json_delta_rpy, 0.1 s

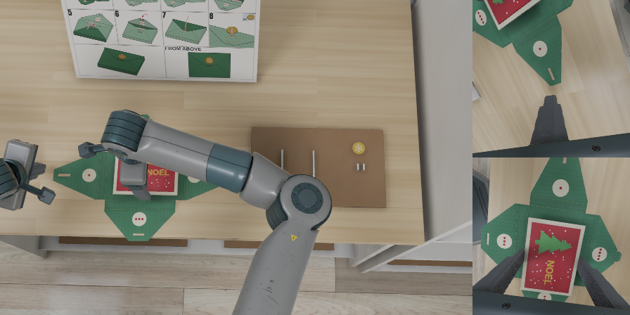R 604 -276 36, -1 -1 -100, 93 -36 -1, 99. L 687 -61 49, 32 -12 -94, -76 57 -33, 0. Base. Camera 219 -338 1335, 26 -10 -96, -35 -94 0

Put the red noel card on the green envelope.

{"right": {"position": {"x": 0.6, "y": 0.6, "z": -0.8}, "grip": 0.70}}
